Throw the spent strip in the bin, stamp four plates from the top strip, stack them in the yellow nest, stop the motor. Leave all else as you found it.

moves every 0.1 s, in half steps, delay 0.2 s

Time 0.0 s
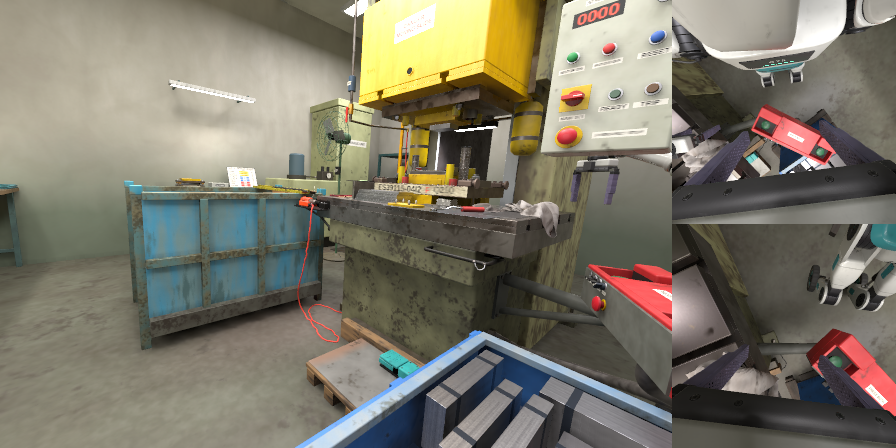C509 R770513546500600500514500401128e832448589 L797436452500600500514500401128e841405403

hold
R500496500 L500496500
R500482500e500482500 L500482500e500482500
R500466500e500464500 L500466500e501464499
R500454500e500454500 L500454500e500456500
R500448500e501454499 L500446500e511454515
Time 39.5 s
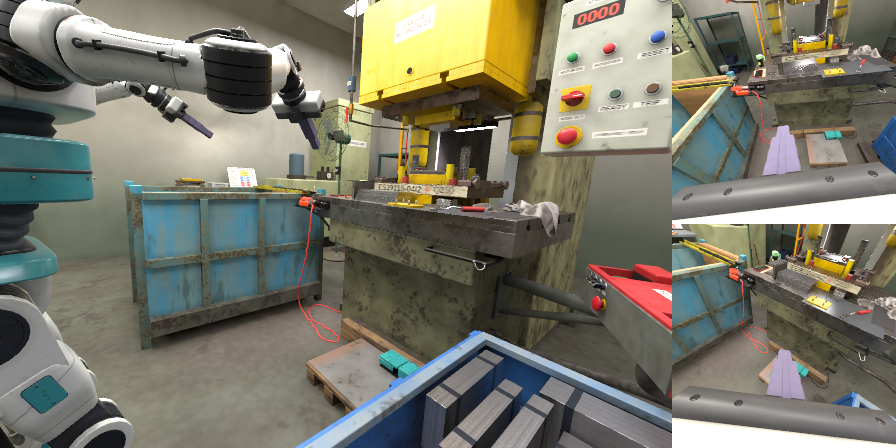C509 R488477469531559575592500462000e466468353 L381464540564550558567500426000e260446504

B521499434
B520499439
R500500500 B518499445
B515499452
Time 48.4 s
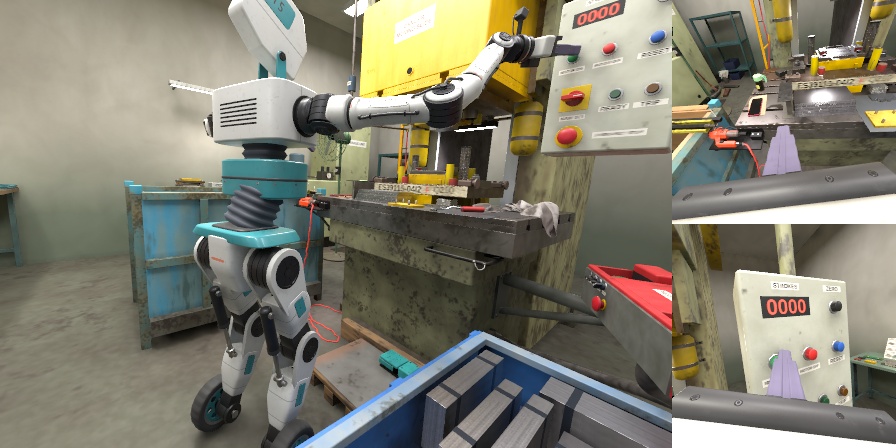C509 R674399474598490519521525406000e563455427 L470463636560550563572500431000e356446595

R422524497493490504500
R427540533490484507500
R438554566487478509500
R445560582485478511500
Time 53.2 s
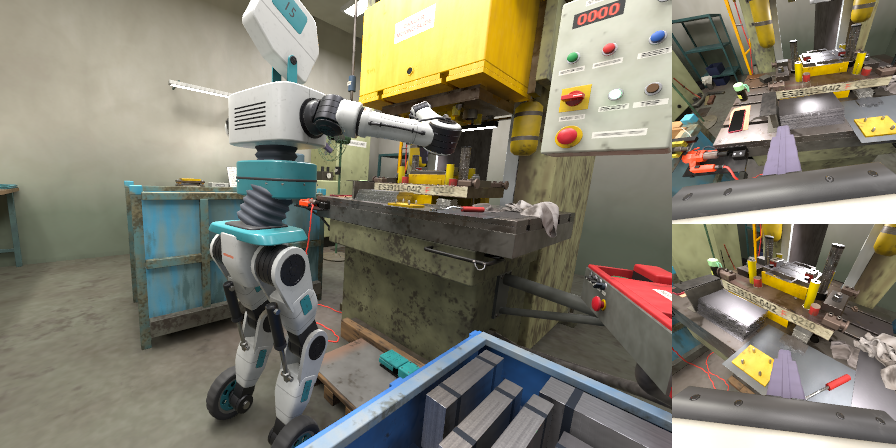C509 R597477569533559574592500460000e572469451 L490464641565550557566500425000e373446610

R499500501 B500500572
B500500575
B500500575
B500500573
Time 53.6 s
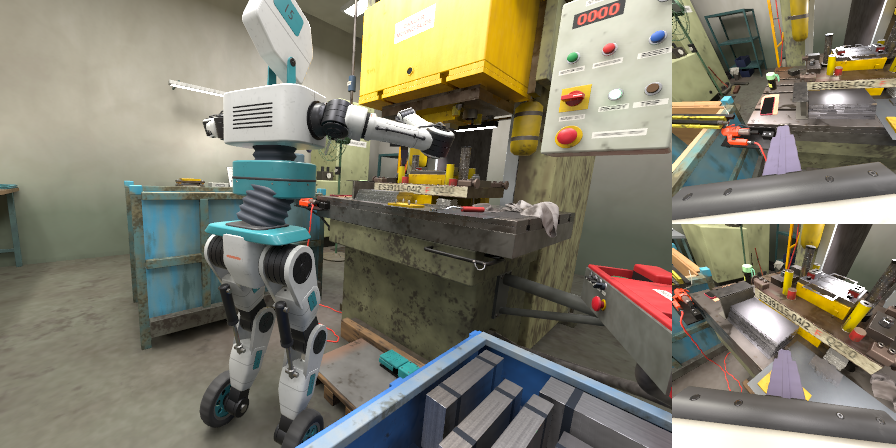C509 R578477598518559579598500478000e577469478 L460464648553550569579500439000e351446594

R500500500 B500500570
B500500564
B500500555
B500500545
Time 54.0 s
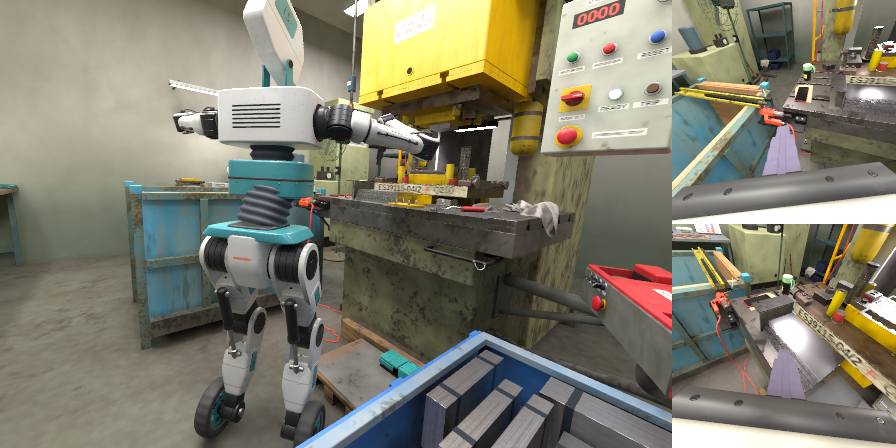C509 R551477626500559581600500501000e577469509 L424464648536550579591500458000e330446571

R503500497 B500500534
L503500500 B500500521
B500500509
R504500499 L504500502
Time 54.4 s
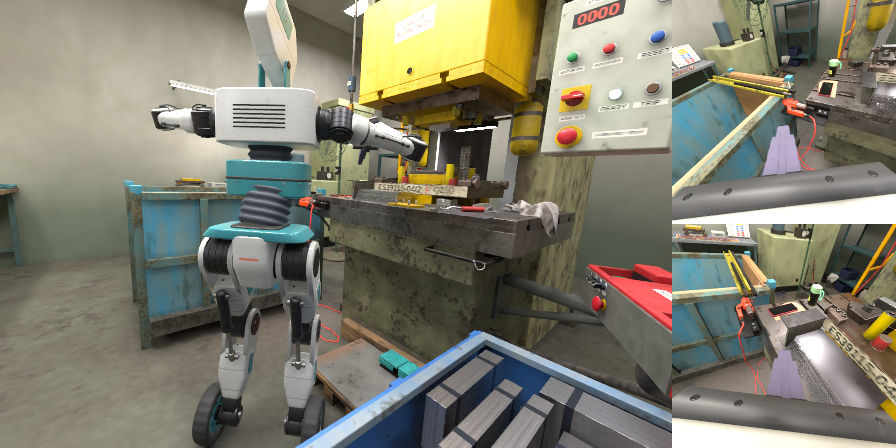C509 R531477640488559580599500515000e573469528 L402464644525550583596500471000e320446555

hold
hold
hold
hold
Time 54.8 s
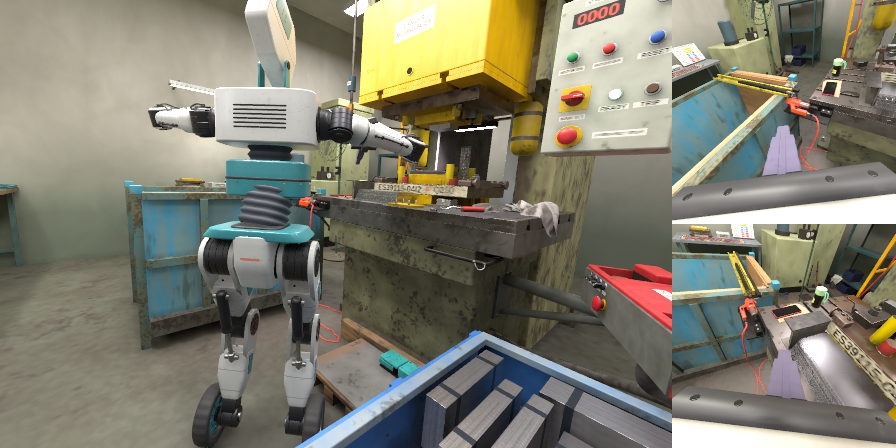C509 R529477641487559580599500516000e573469529 L401464643523550584596500473000e320446553

hold
hold
R519506485496508504510
R541512468491516508508
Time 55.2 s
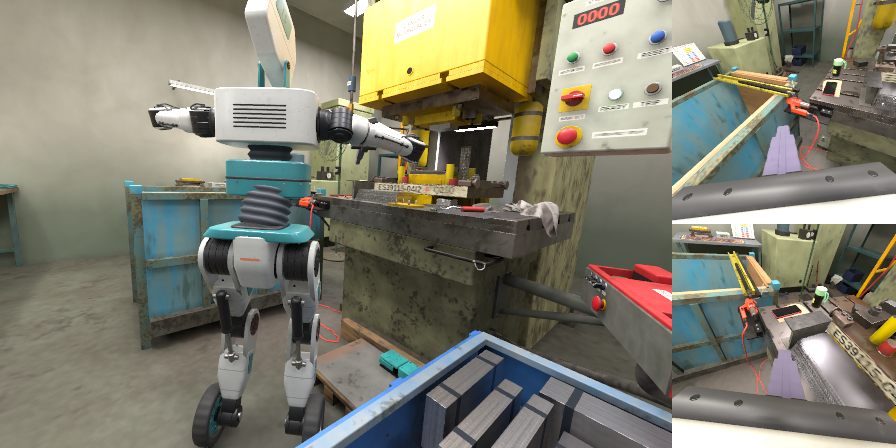C509 R529477641487559580599500516000e573469529 L400464643523550584596500473000e320446553

R561516454487524509500
R572520446484528512510
R575522443484530512500
R577524442482532513509
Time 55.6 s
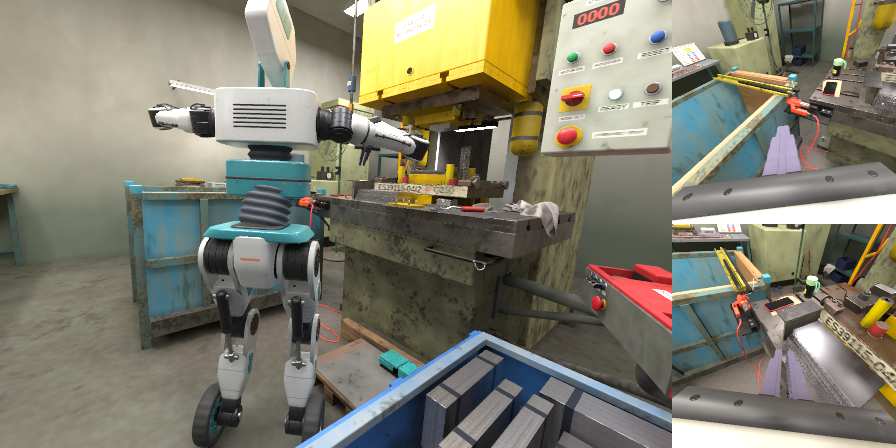C509 R537479635493563577600505505006e575468523 L400464643523550584596500473000e319446553

R574522442482532513500
R575522440482530513513
R575522440482530513500
R575522440482530513504
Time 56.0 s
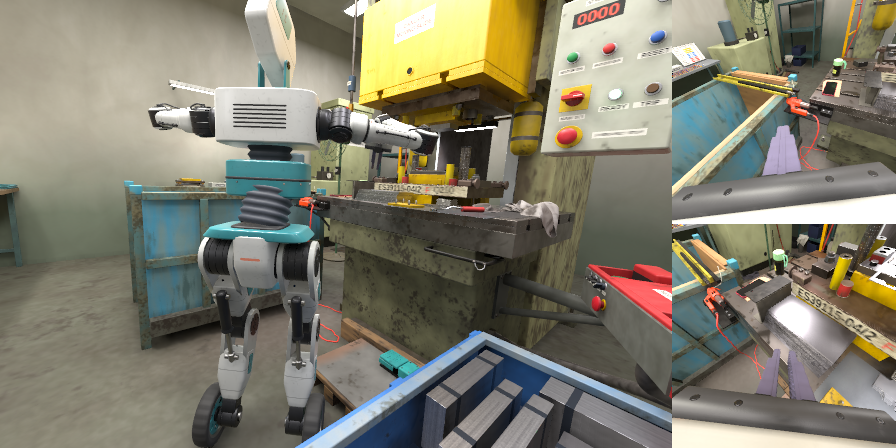C509 R553484622503572569597514481015e579463512 L400464643523550584596500473000e319446553

R574524442484530512500
R573522440482532510504
R574522439481532512500
R573522440482530513505
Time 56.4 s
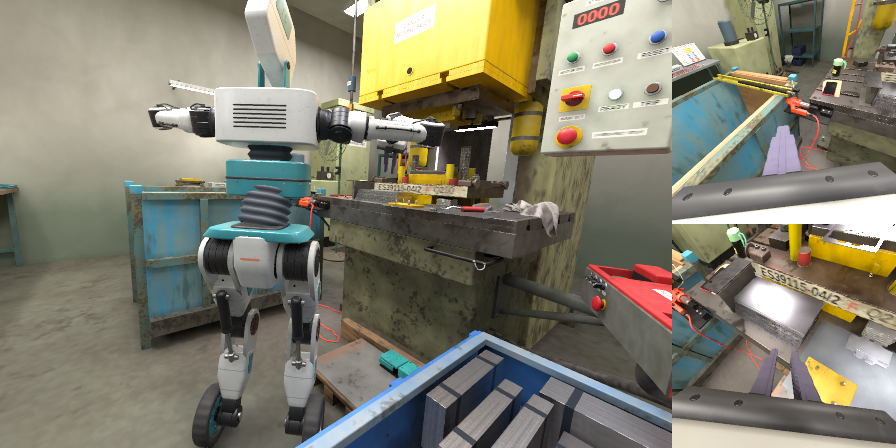C509 R570489609510581558588520458024e581458501 L400464643523550584596500473000e319446553

R573522440482530513500
R573522437482532513504
R571522439482532513500
R571520439484530512504
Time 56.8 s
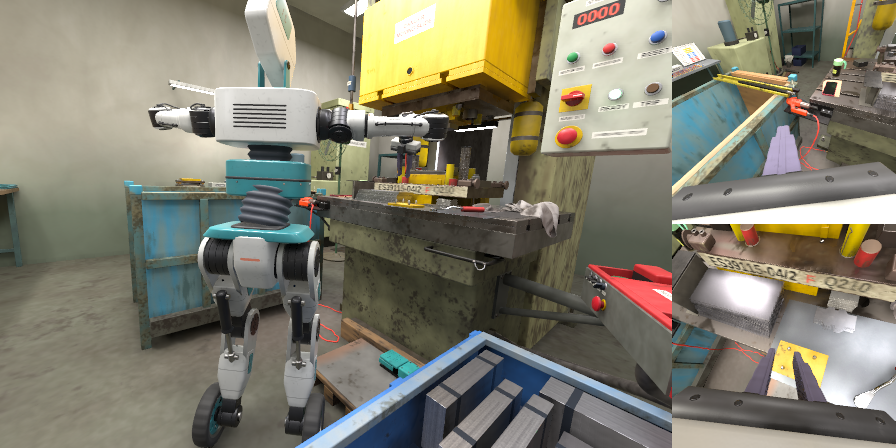C509 R586494596514589544574521436033e581454494 L400464643523550584596500473000e319446553

R571520439484530512500
R571520439482530513505
R571522439481530512500
R570520440482532510504
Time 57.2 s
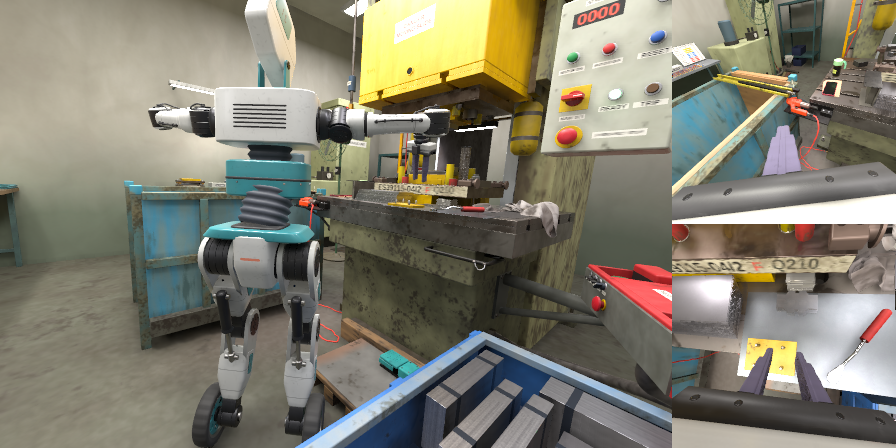C509 R601498583513595530555518418041e580451490 L400464643523550584596500473000e319446553

R567520440484532512500
R570518440484530512504
R568518441482530510500
R564518445482528510500
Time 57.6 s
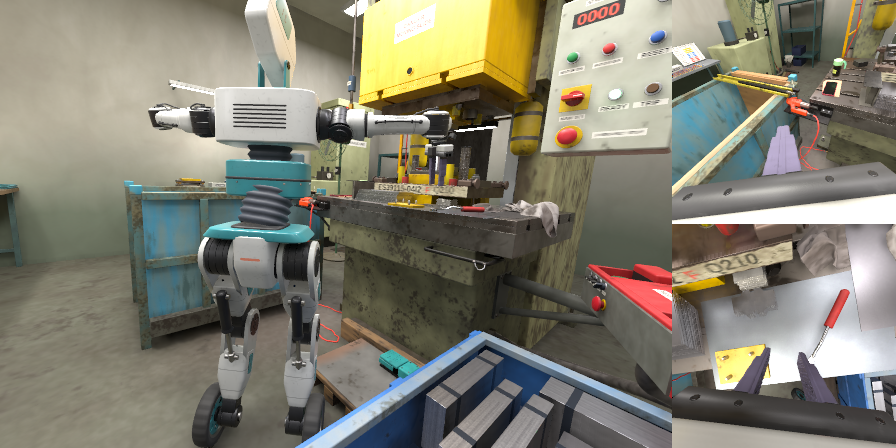C509 R617503569508599515532512406050e580453493 L400464643523550584596500473000e319446553

R551514455485522508500
R536510468491516505500
R518504484496508501500
R506502497497502500503
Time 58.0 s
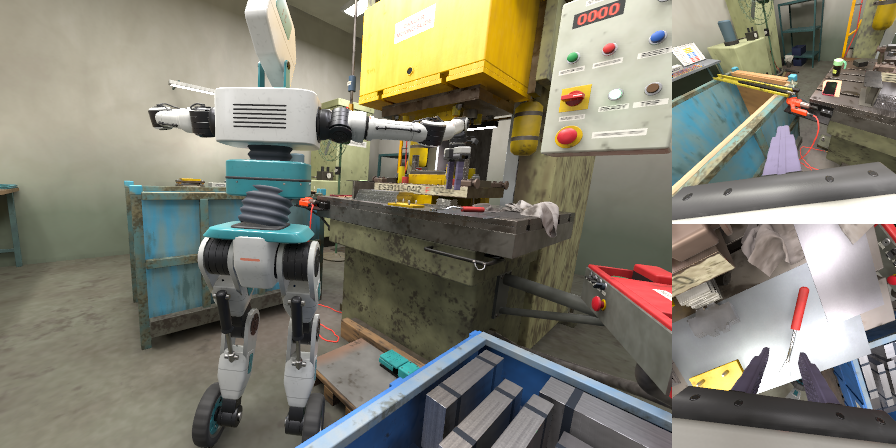C509 R630506557501600502512502401054e581458502 L400464643523550583596500473000e319446553

R503500500
hold
hold
hold
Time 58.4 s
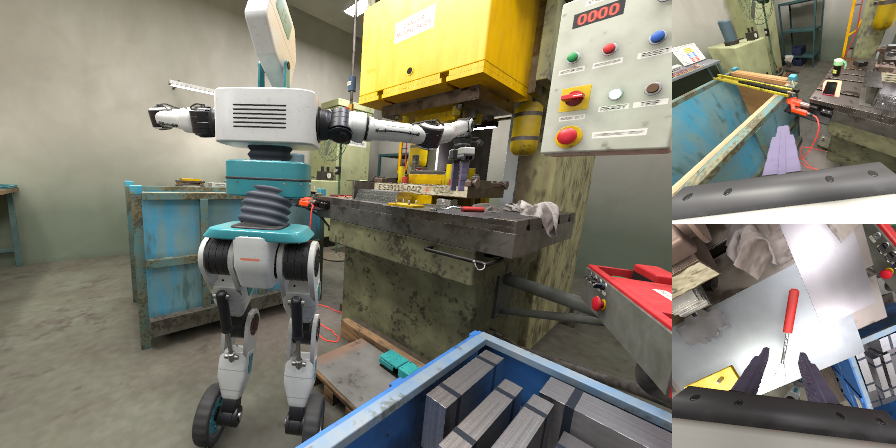C509 R632507555499600500508500400055e580459505 L400464643523550584596500473000e320446553

hold
hold
hold
hold
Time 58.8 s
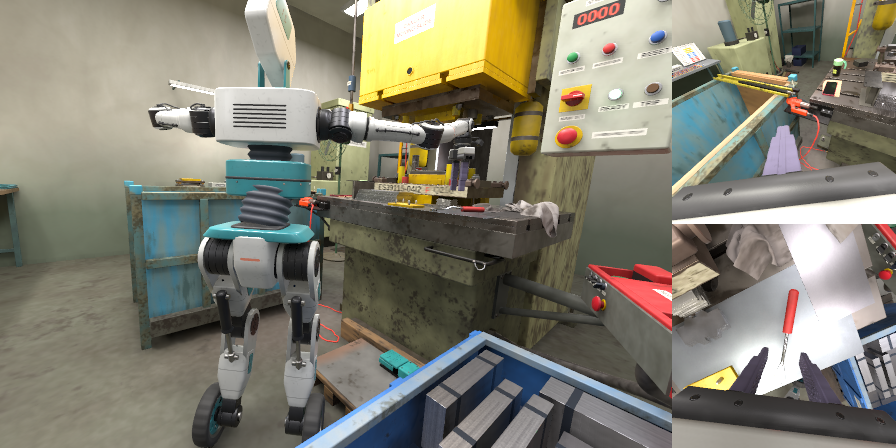C509 R632507555500600500508500400057e580459505 L400464643523550584596500473000e320446553

hold
hold
hold
R500502500500500500494
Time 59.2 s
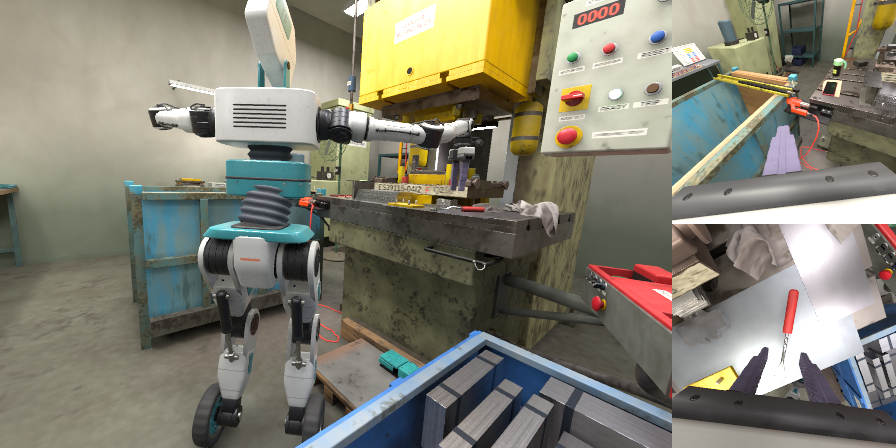C509 R632507555500600500508500400057e580459505 L400464643523550584596500473000e320446553

R501520501
R501540501499502499488
R503558500
R504564502501502499480
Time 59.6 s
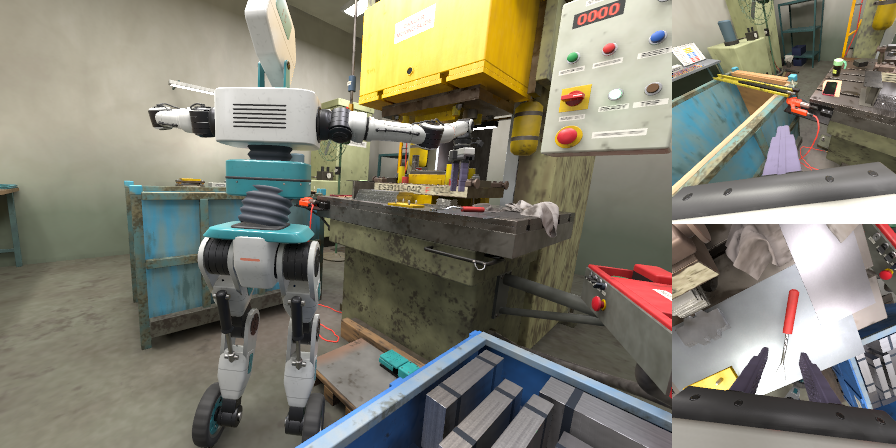C509 R632509555500600500508500400057e580459505 L400464643523550584596500473000e320446553

R504556502
R503546500500500500493
R500540500
R499534501
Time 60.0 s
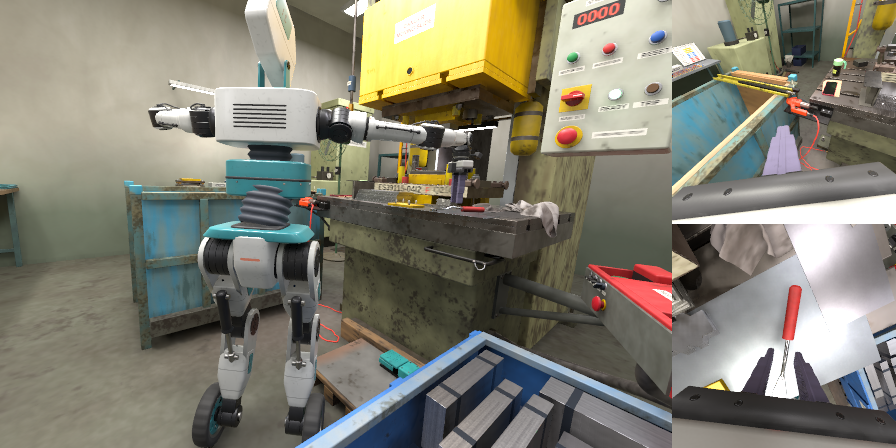C509 R633521556501600500507500400037e580461502 L400464643523550584596500473000e320446553

R500518500
hold
hold
R500500500500500500470
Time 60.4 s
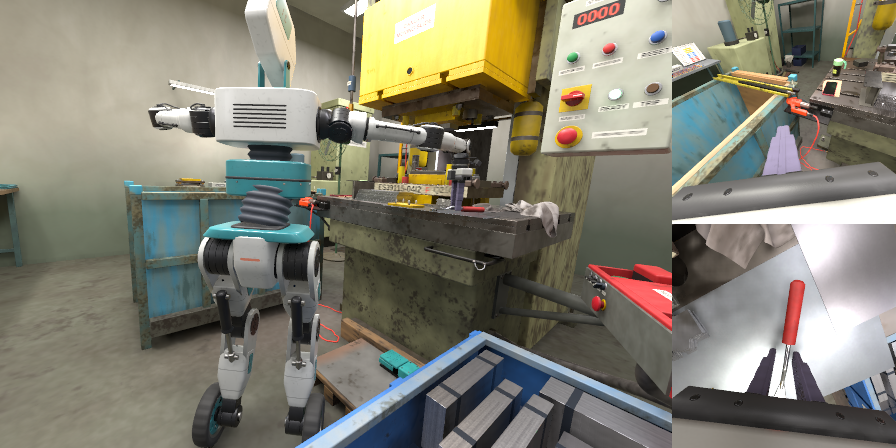C509 R633528556500600500507500400030e580462502 L400464643523550584596500473000e320446553

hold
hold
hold
hold
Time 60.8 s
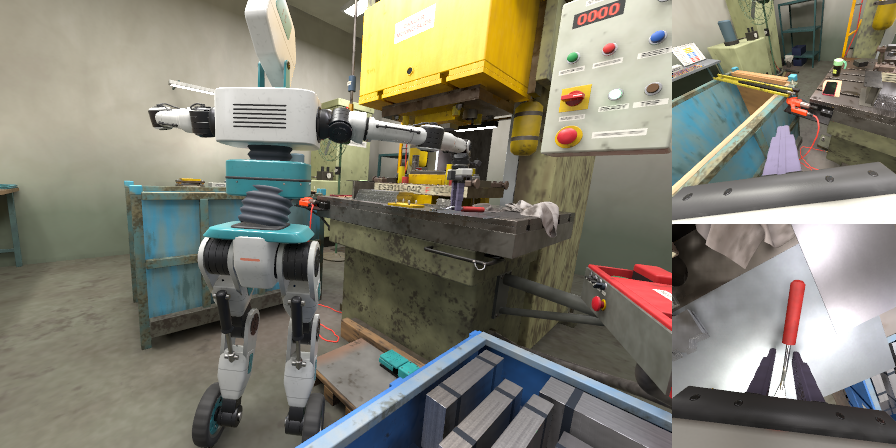C509 R633528556501600500507500400030e580462502 L400464643523550584596500473000e319446553

hold
hold
hold
hold
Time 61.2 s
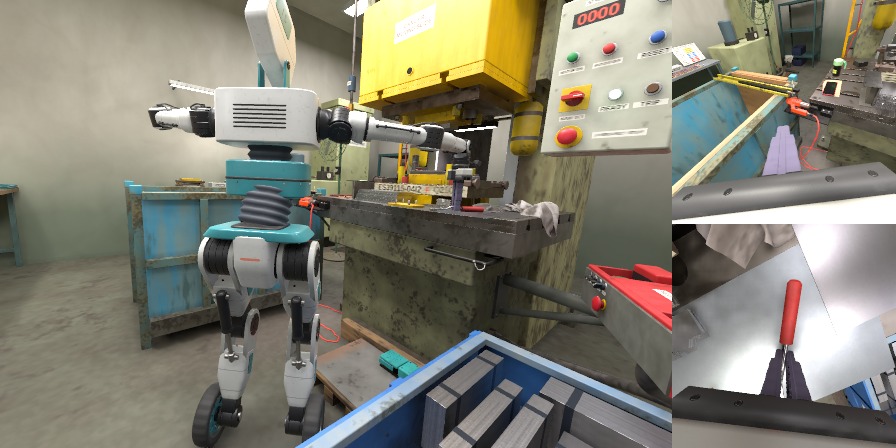C509 R633528556501600500507500400008e580462502 L400464643523550584596500473000e320446553

hold
hold
hold
R500498500500500497500
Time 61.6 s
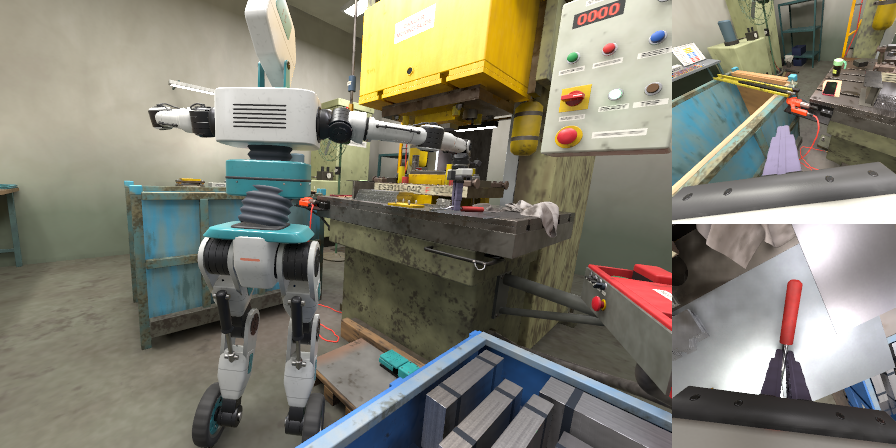C509 R633528556500600500507500400008e580462502 L400464643523550584596500473000e320446553

R500490500501500489500
R500482500502498482500
R499480499502486485500
R499482499499472493500
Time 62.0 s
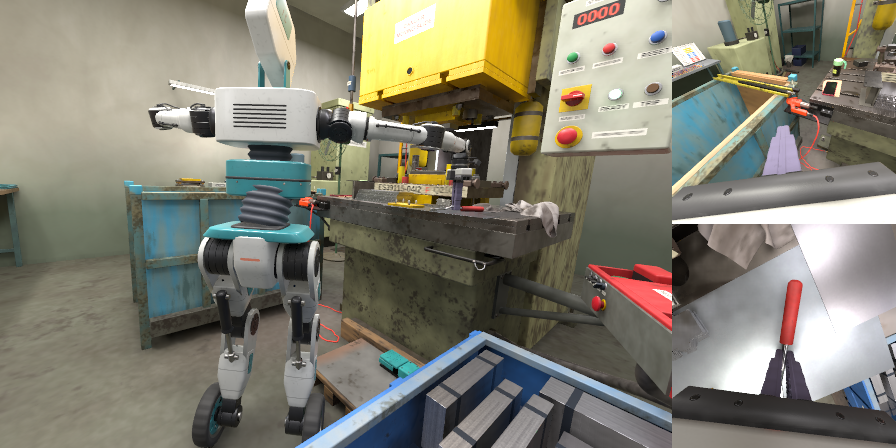C509 R633528556504600500507499400008e581460500 L400464644523550583596500473000e320446553

R499488499497466503500
R499488499498464507500
R497492497498464507500
R499494499497464505500
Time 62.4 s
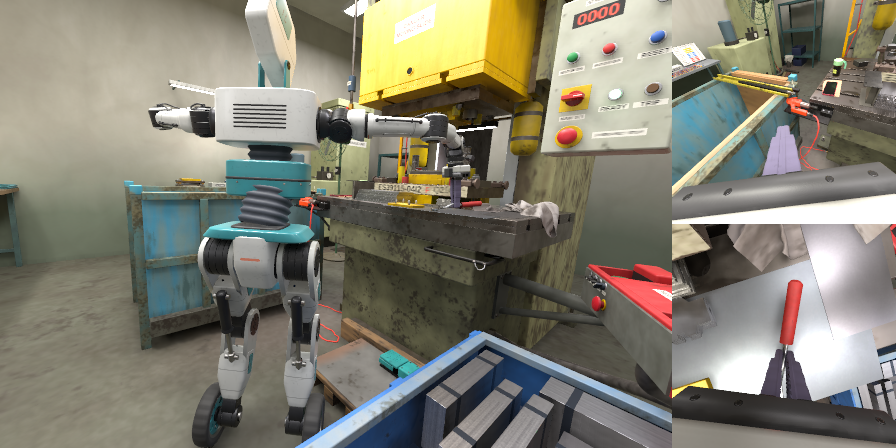C509 R633525556511599501524498403008e581455495 L400464644523550584596500473000e320446553

R499494499496464504500
R500494497497464505500
R500494497498464504500
R500494497498464504500
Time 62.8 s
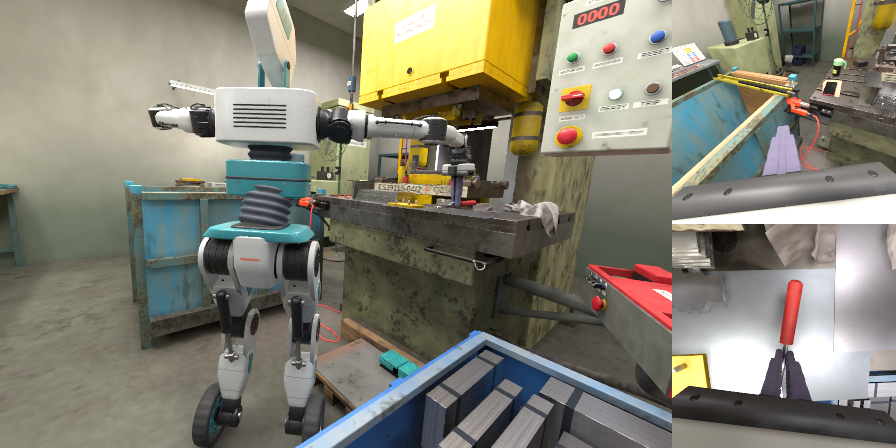C509 R633523555505600501550498413008e581457497 L400464643523550584596500473000e320446553

R500494497497464503500
R499496499497464503500
R500498500499464501500
R501498499500464500500
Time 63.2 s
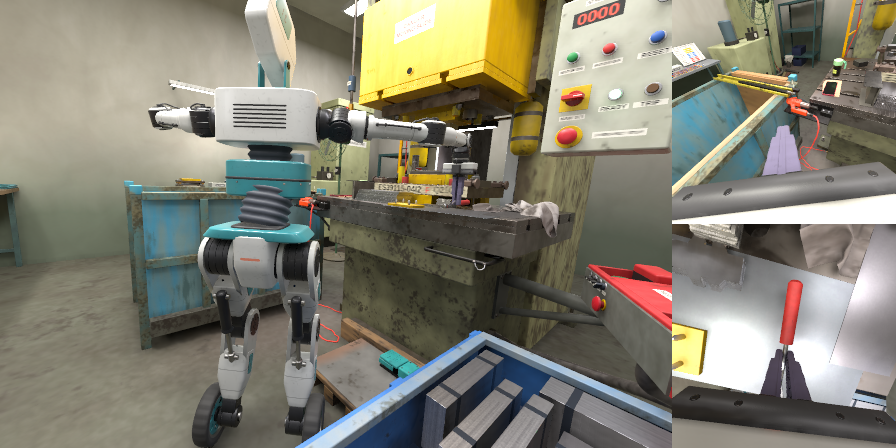C509 R633522554502600501572499430008e581459499 L400464643523550584596500473000e320446553

R500498497500464500500
R500500497500464500500
R499500499500464500500
R500498500500464500500
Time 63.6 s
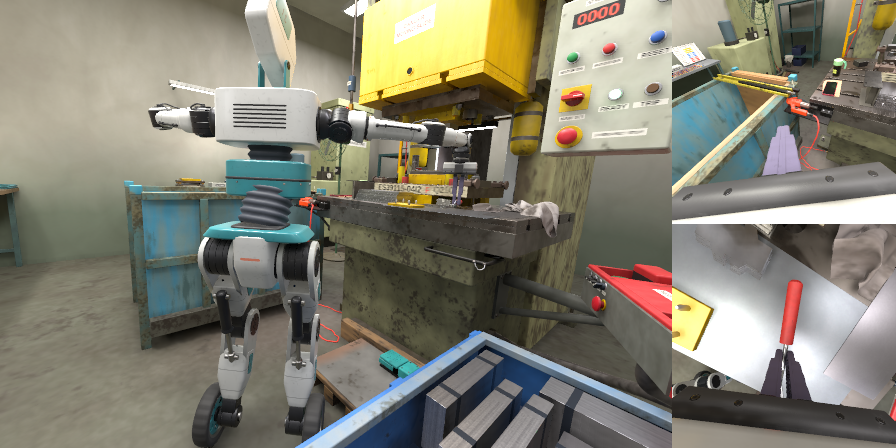C509 R633522554501600500588500453008e581460500 L400464643523550584596500473000e320446553

R501498499500464500500
R500498500500464500500
R499500499500464500500
R500500497500464500500
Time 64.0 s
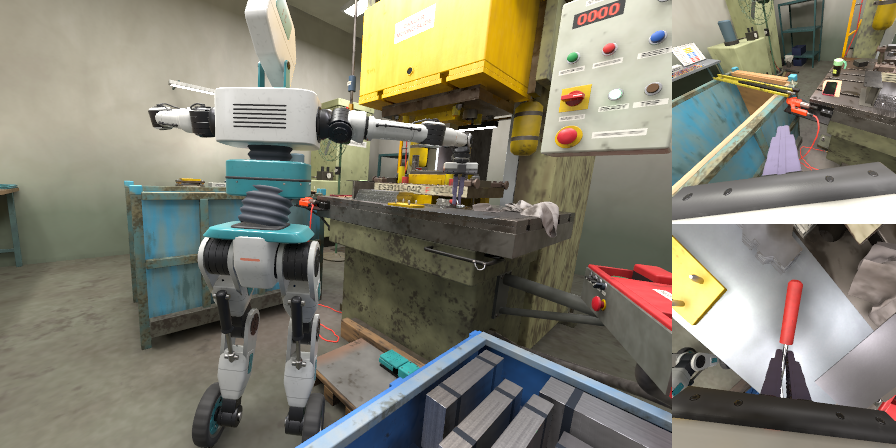C509 R633522554500600500598500479008e581460500 L400464643523550584596500473000e320446553

R501498499500464500500
R500498500500464500500
R499500501500464500500
R500500500500462500500
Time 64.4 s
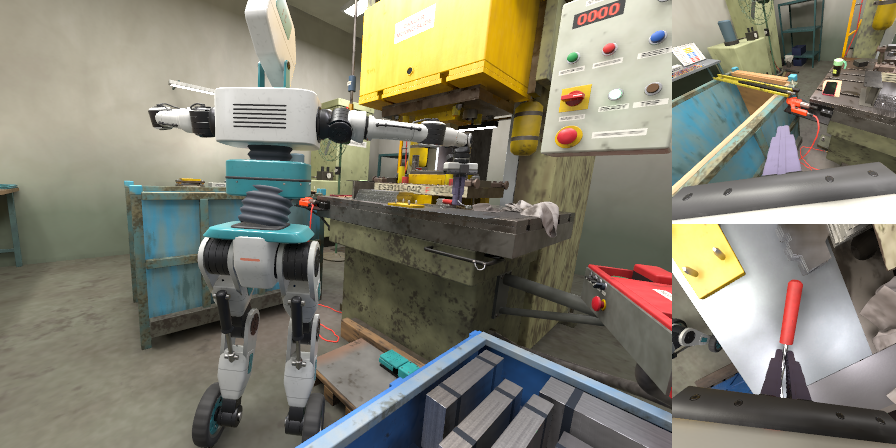C509 R633522553500600500600500507008e581459499 L400464643523550584596500473000e320446553

R500500500500462500500
R500500500500464500500
R500500500500464500500
R500500500500464500500
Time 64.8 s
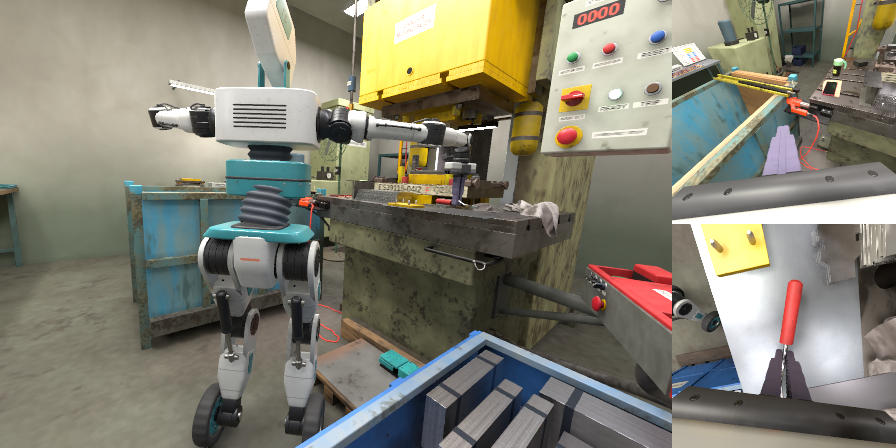C509 R633522554500600500594500535008e581459499 L400464643523550584596500473000e320446553

R500500500500464500500
R499500501500464500500
R499500501500464500500
R499502499500464500500
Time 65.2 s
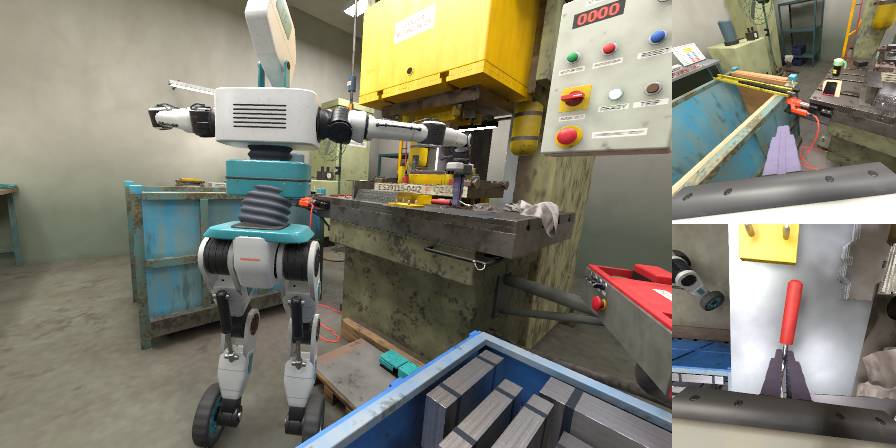C509 R633522554501600500580500560008e581459499 L400464643523550584596500473000e320446553

R499502499500464500500
R499504501500464500500
R499506501500464500500
R499506501500464500500
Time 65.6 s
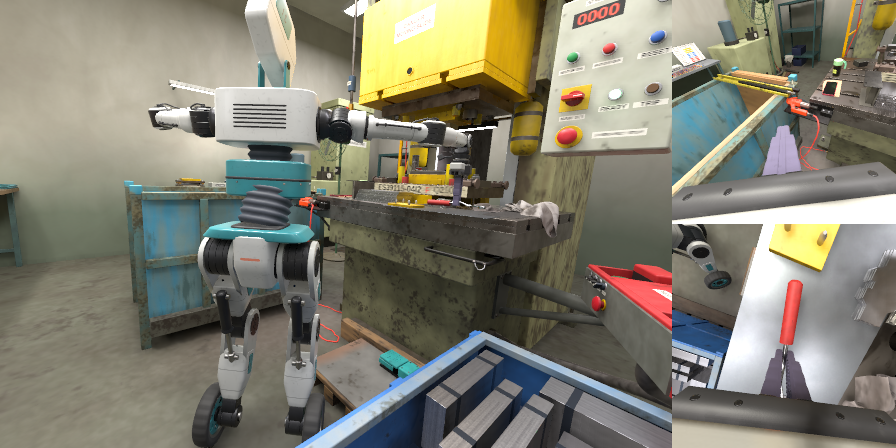C509 R632523554501600500561500579008e581459499 L400464643523550584596500473000e320446553

R500504500500462500500
R499506501499462501500
R499506501499464501500
R499506501500464500500
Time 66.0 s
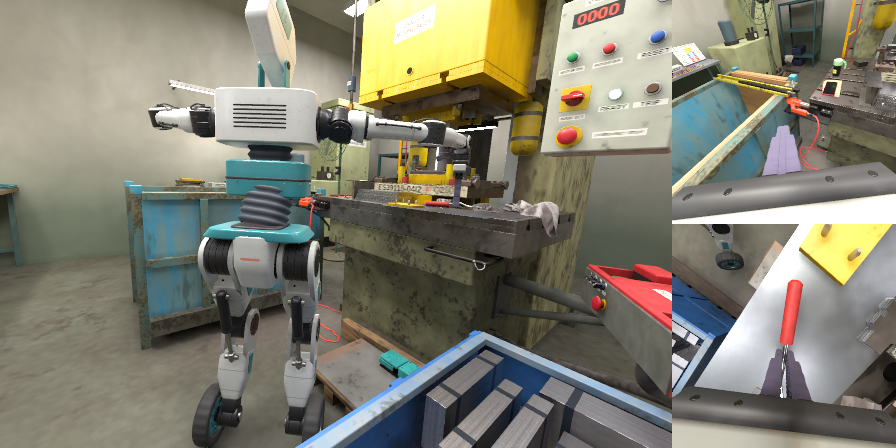C509 R632524554501600500536500593008e581459498 L400464643523550584596500473000e320446553

R499504499500466500500
R499506499500468500500
R499512501500476500500
R499516501500484500532
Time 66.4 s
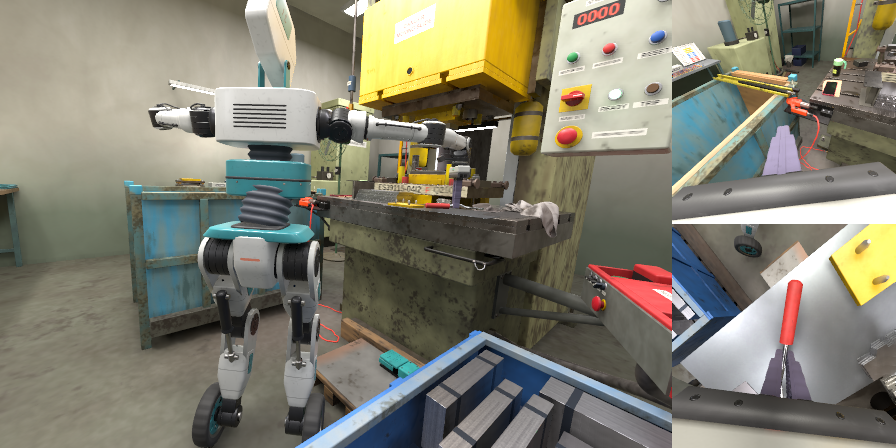C509 R632526554501600500509500600008e581460499 L400464643523550584596500473000e320446553

R500510500
hold
hold
hold
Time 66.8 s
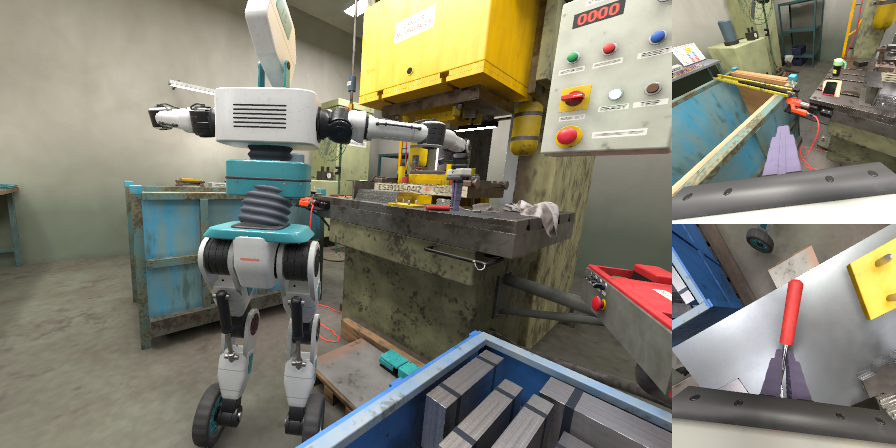C509 R632528554501600500496500600008e581460499 L400464643523550584596500473000e320446553

hold
hold
hold
hold
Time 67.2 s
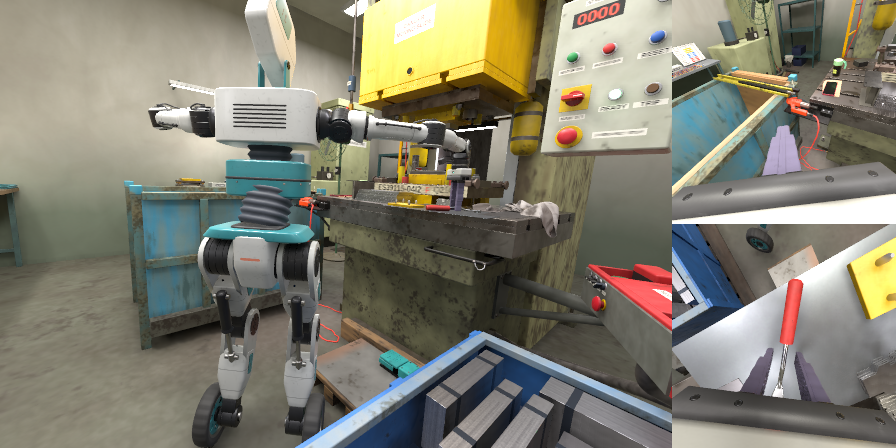C509 R632528554501600500496500600040e581460499 L400464643523550584596500473000e320446553

hold
R500496500
R499474501
R496448504501502501497
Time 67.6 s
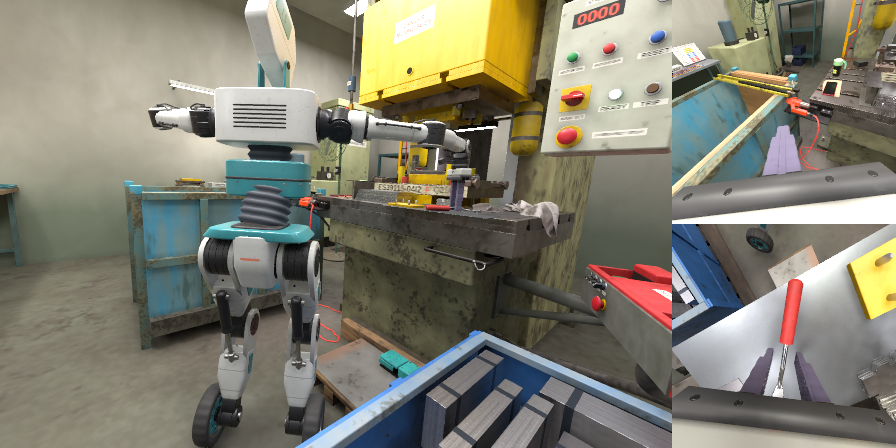C509 R632528554501600500496500600040e581460499 L400464643523550584596500473000e320446553

R475434520505508506500
R451436538509516510500
R433450552511524515500
R423464561513528518494
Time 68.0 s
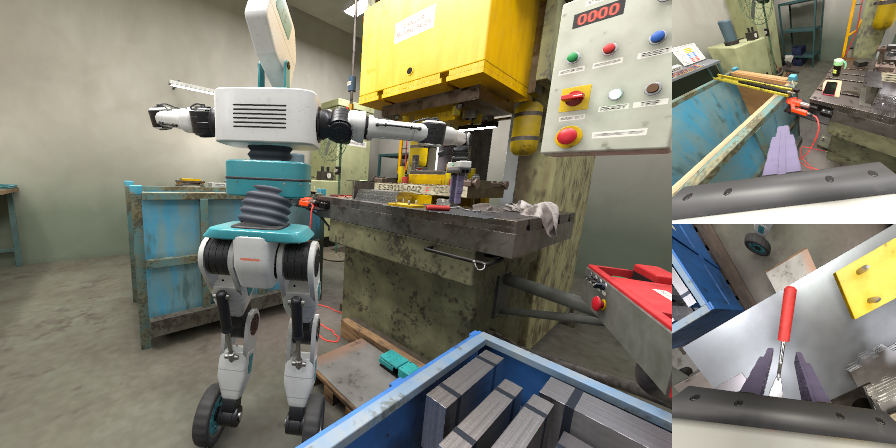C509 R630519556499600502499498600040e581459499 L400464643523550584596500473000e320446553

R417474566513528518500
R419474565513528518497
R420474567515528519500
R420472567517528519497
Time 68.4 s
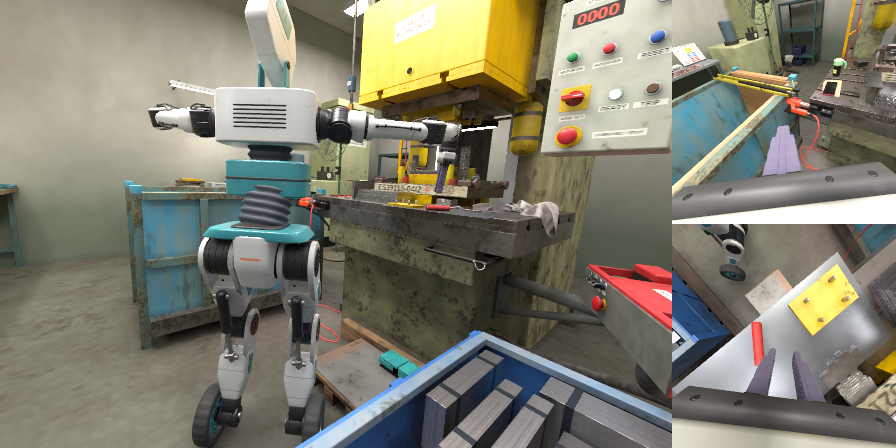C509 R614510569490599512519490598031e581458499 L400464643523550584596500473000e320446553

R418472568517528519500
R420472567515530519496
R421472568515530519500
R421472568516528518497
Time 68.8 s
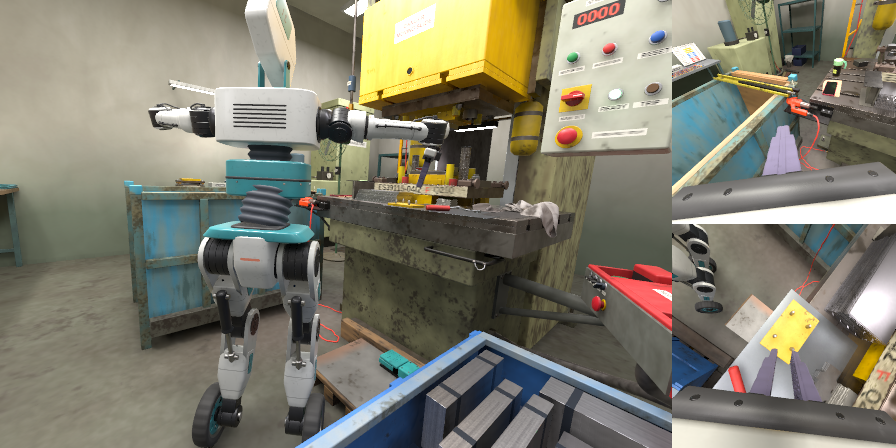C509 R596504583481595526541484590025e581458498 L400464643523550584596500473000e320446553

R421470568516528518500
R423470567516528518497
R424470568515528519500
R424470568515530519497
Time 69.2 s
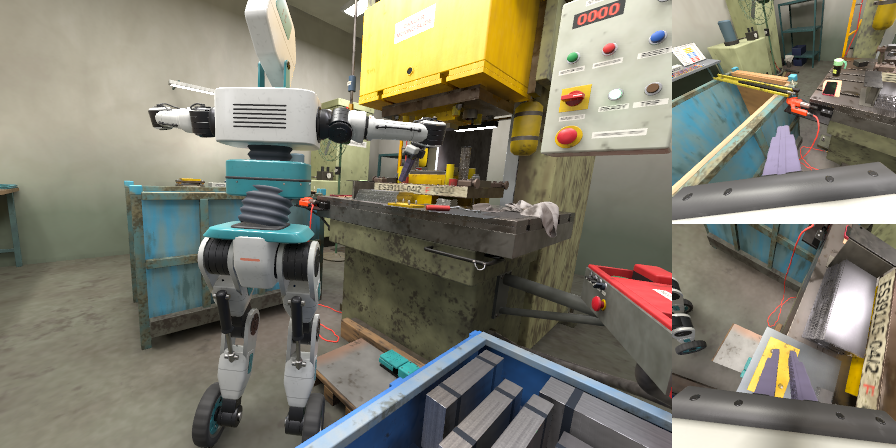C509 R579498598476588541562482576018e581459500 L400464643523550584596500473000e320446553

R423470567516530518500
R424470565516528518497
R424470565516528518500
R426470567516528518500
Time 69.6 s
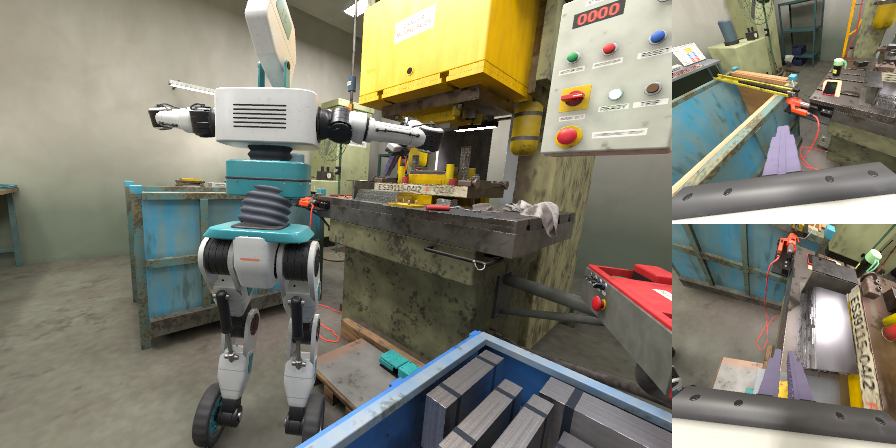C509 R562491613476580555579484559012e580463505 L400464643523550584596500473000e320446553

R426468567516528518500
R427468565516530518492
R427470563513530518500
R432472559513526518500
